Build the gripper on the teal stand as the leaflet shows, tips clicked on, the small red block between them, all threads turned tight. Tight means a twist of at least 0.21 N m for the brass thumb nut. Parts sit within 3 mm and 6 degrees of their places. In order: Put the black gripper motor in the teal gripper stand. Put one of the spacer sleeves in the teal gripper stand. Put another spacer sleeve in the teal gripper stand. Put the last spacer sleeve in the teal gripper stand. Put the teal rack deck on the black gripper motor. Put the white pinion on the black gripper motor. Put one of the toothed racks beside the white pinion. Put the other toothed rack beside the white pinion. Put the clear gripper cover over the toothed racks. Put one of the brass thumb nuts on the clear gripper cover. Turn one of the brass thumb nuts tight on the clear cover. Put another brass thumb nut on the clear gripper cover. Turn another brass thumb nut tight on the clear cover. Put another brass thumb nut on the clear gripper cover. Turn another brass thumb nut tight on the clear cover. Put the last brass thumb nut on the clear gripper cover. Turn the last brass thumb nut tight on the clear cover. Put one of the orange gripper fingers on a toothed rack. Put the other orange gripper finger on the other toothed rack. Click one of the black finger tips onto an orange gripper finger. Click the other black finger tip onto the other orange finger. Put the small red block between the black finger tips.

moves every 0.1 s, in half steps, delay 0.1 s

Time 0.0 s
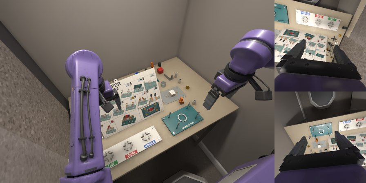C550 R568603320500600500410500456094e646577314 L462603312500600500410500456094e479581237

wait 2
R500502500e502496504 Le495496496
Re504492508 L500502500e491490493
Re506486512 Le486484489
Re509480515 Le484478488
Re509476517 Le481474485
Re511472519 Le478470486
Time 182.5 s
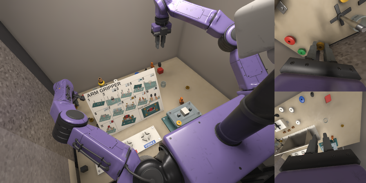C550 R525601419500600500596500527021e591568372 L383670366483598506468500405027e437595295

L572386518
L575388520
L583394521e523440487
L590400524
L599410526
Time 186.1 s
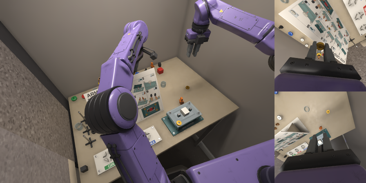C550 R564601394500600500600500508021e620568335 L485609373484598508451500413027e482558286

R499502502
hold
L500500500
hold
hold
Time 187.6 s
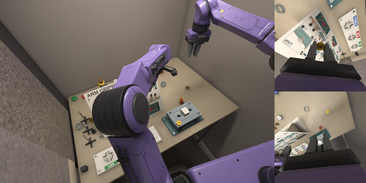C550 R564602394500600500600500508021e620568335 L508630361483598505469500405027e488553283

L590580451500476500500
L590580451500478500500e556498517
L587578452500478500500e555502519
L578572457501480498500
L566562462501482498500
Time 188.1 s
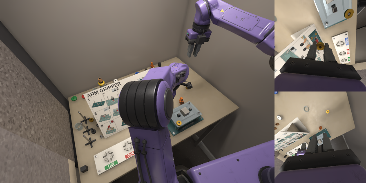C550 R564601394500600500600500508021e620568335 L527647351482598502485500401027e500552286

L552546473499486497500
L538532479
L522518488500496500500
L510508494500498500500
hold
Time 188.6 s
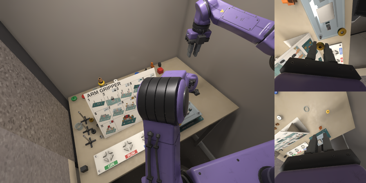C550 R564602394500600500600500508021e620568335 L536655346482598501493500400027e508553288

hold
hold
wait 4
L500522500
L500542500
L500550500
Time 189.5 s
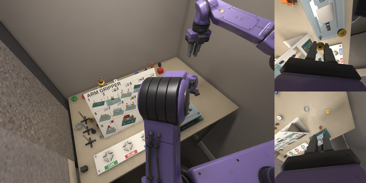C550 R564601394500600500600500508021e620568335 L536657346482598501494500400027e509553289

L499542502
L500534500e503514517
L500526500
L500518500
L498510499
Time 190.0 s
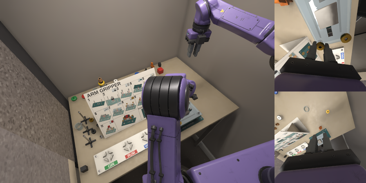C550 R564601394500600500600500508021e620568335 L536665346482598501494500400027e511556293

hold
hold
L498506499500530500500
L497506501500558500500
L497506501500580500500e456504502
L497504501500582500500
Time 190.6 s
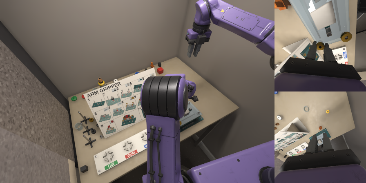C550 R564601394500600500600500508021e620568335 L536665346482598504480500402027e509556293

L497504501500560500500
hold
hold
hold
hold
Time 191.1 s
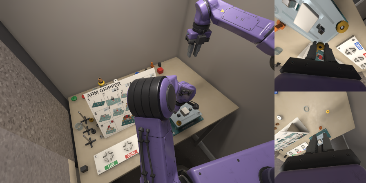C550 R564601394500600500600500508021e620568335 L536665347485598510445500416027e503557293

L498504499497502501510
hold
hold
L500500500500500500500
L500500500501500498500
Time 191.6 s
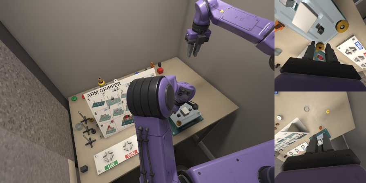C550 R564602394500600500600500508021e620568335 L536666347485598509444499417037e503557293

L501502498494500490500
L501504498488500480500
L501504498485500477500
L500504500487492478500
L500502500492460485500e482510504
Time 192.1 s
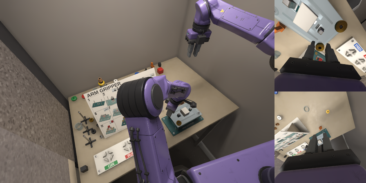C550 R564602394500600500600500508021e620568335 L536667346495600503445500417037e497560295

L503500499497424492500
L503500499499398497500e544478489
L503500499500386500500
L500500500500382500500
L500500500500388500500
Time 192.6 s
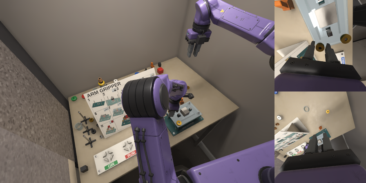C550 R564601394500600500600500508021e620568335 L537667346500600500502500400037e500558294

L499498502502422501500e557482484
L500498500502458501500
L500500500
L498500499500498500463
hold
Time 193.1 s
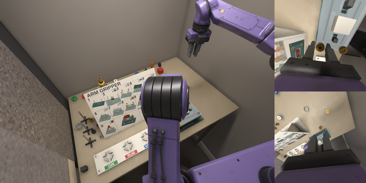C550 R564601394500600500600500508021e620568335 L537667346499600500545500411034e510555291

hold
hold
L498500499500508500500
L498500499500546500500
L498500499500590500500
L498500499497622501500e435522518
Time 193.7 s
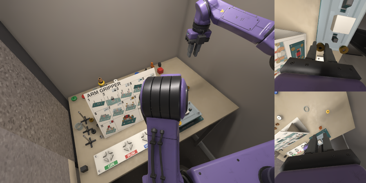C550 R564601394500600500600500508021e620568335 L537667346500600500538500407027e509555291

L498500499497634501500
L498500499498638499500
L500500500498640499500e427538519
L501500498498640499500
L499500497498640499500e430548518
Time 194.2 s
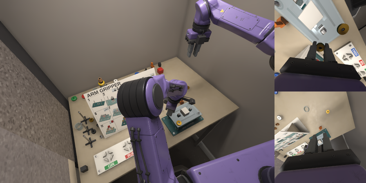C550 R564602394500600500600500508021e620568335 L537667346499600500446500416027e495560295

L499500497498640499500
L499500497498640499500e438554516
L499500497499640502500
L499500497499640502500e451556513
L499500497499640502500
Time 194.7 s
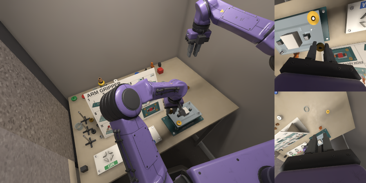C550 R564602394500600500600500508021e620568335 L537667346500600500400500503027e482570298

L499500497497640501500e458556512
L499500497497640501500
L499500497500640500500e467552508
L498500499500640500500
L498500499500640500500e472554506
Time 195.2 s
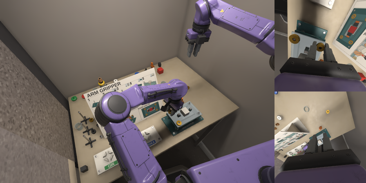C550 R564602394500600500600500508021e620568335 L537667346499600500452500588027e474581301

L498500499500640500500
L498500499498640499500e478554504
L498500499500640500500
L498500499500640500500e485550504
L499500497500640500500
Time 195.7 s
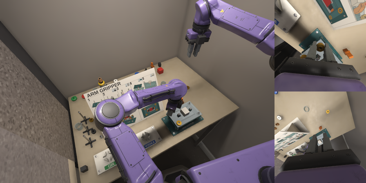C550 R564602394500600500600500508021e620568335 L537667346500600500551500586027e469592302

L499500497500640500500e487550503
L499500497500640500500
L499500497500640500500e494552504
L499500497500640500500
L499500497498640499500e496548503
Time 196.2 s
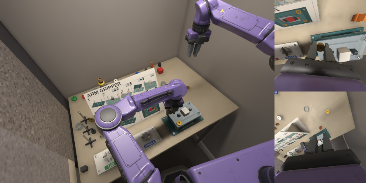C550 R564602394500600500600500508021e620568335 L537667346500600500600500501026e466602302

Re500500500 L499500497499640502500
L499500497499640502500
L499498497500640500500
L498498499498632499500e499542497
L498498499500594500500
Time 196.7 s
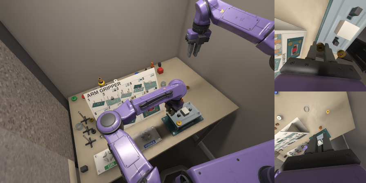C550 R564602394500600500600500508021e620568335 L537667346499600500552500415026e466612302

L498498499500550500500
hold
hold
hold
hold
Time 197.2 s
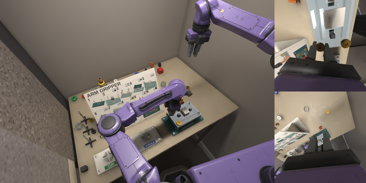C550 R564602394500600500600500508021e620567335 L537667346500600500513500401026e466616302

L498498499500500500511
hold
hold
L501500498
L503500499500474500500
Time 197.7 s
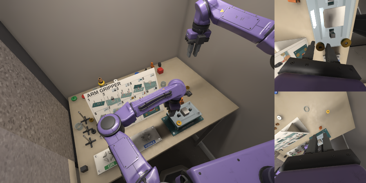C550 R564601394500600500600500508021e620567335 L536667346500600500512500401037e466616302

L503500499500430500500
L500500500500390500500e499466502
L498500499500368500500
L498500499500362500500e504458502
L500498500500360500500
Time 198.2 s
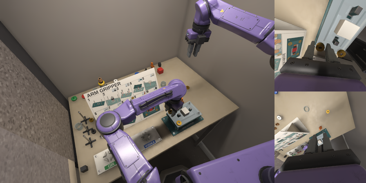C550 R564602394500600500600500508021e620568335 L537667346500600500568500427037e465611302

L500500500500360500500e504458500
L500498500500360500500
L500500500500360500500e507458499
L500498500500360500500
L500500500502360501500e510456498
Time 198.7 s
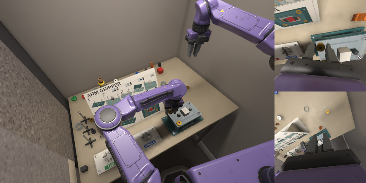C550 R564601394500600500600500508021e620568335 L537667346500600500598500521037e466601302

L500498500502360501500
L501500498500360500500e514458498
L500498500500358500500
L500500500500360500500e518454496
L500498500500360500500
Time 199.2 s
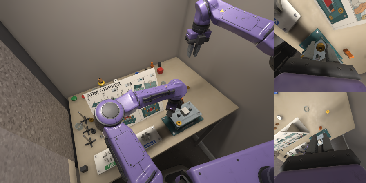C550 R564602394500600500600500508021e620568335 L537667346499600500532500595037e469591302

L500500500500360500500e523450494
L500498500500360500500e525452495
L500498500500360500500
L500498500500360500500e531450491
L500500500502360501500
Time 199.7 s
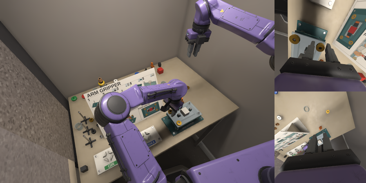C550 R564601394500600500600500508021e620568335 L537667346500600500435500576037e474580300

L500500500502360501500e539450490
L500500500500358500500
L500498500500358500500e544452489
L500498500500360500500
L500498500502360501500
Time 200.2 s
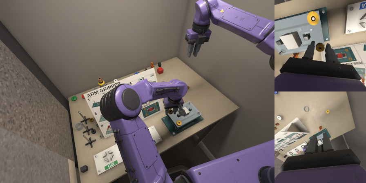C550 R564601394500600500600500508021e620568335 L537667346499600499402499482037e483569298

L500500500502360501500e558456482
L500500500503360499500
L500500500501360498500
L498498499501360498500e567466482
L500498500500360500500
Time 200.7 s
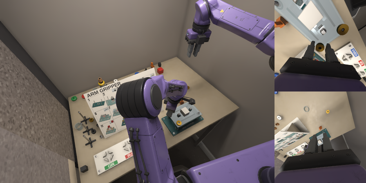C550 R564602394500600500600500508021e620568335 L537667346500600500465500406037e496560295

L500498500502360501500e570474482
L499500502502386501500
L499500502500430500500
L500500500500470500500
hold
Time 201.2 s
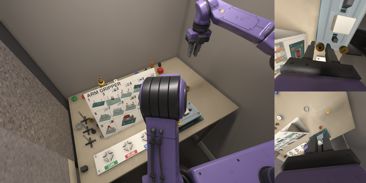C550 R564601394500600500600500508021e620568335 L537667346500600500544500410037e509555291

L498500499500498500463
hold
hold
hold
L500500500500526500500
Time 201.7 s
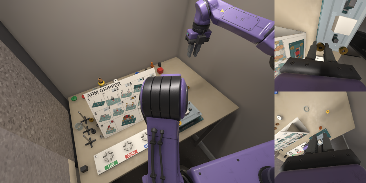C550 R564601394500600500600500508021e620568335 L537667346499600500546500411027e510555291

L500500500500568500500
L500500500500608500500e444518514
L500500500500630500500
L501500498498636499500e425532520
L501500498498638499500
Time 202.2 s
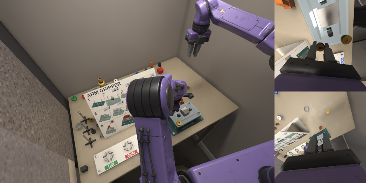C550 R564602394500600500600500508021e620568335 L537667346499600500486500401027e502557293

L501500498498638499500e427540519
L501500498498640499500
L501500498497640501500e435548518
L499500497497638501500
L499500497497638501500e444552514
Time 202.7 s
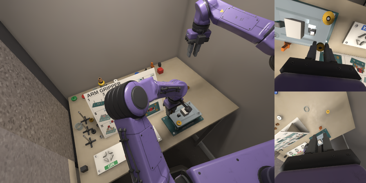C550 R564602394500600500600500508021e620568335 L537667346499600500408500460027e488565297

L499500497498638499500
L499500497500640500500e452556511
L499500497500638500500
L499500497499638502500e461554510
L499498497499638502500
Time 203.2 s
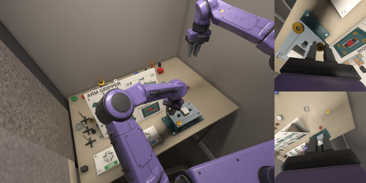C550 R564602394500600500600500508021e620568335 L537667346500600500418500558027e477576299

L499498497497640501500e469554509
L498498499498640499500
L498498499498640499500e473550504
L498498499500638500500
L498498499500638500500e480550503
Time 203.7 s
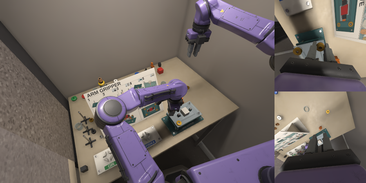C550 R564602394500600500600500508021e620568335 L537667346500600500507500600027e471587301

L498498499500638500500
L498498499500640500500e485550504
L498498499500640500500
L498498499500640500500e491550504
L498498499499638502500
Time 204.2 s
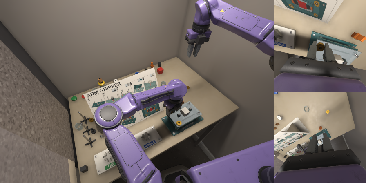C550 R564601394500600500600500508021e620568335 L537667346500600500589500545027e467597302

L498498499499638502500e493544501
L498498499500638500500
L498498499500640500500e494544499
L498498499500640500500e496546503
L500498500500640500500
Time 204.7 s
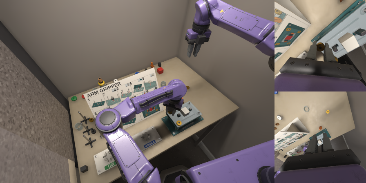C550 R564602394500600500600500508021e620568335 L537667346500600500585500448027e466607302

L500498500500638500500e504544502
L500498500500614500500
L500498500500572500500
hold
hold
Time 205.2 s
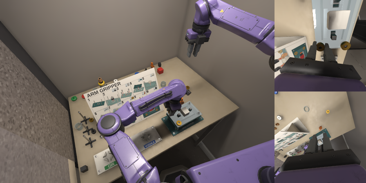C550 R564602394500600500600500508021e620568335 L537667346500600500521500402027e466615302

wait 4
L501496498
hold
hold
hold
L501496498500500500511
hold
hold
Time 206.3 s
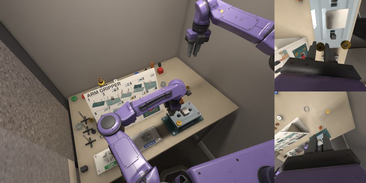C550 R564602394500600500600500508021e620568335 L537667346500600500519500402038e466615302

hold
L500500500500492500500
L500500500500454500500e498492499
L500500500500410500500
L500500500500378500500
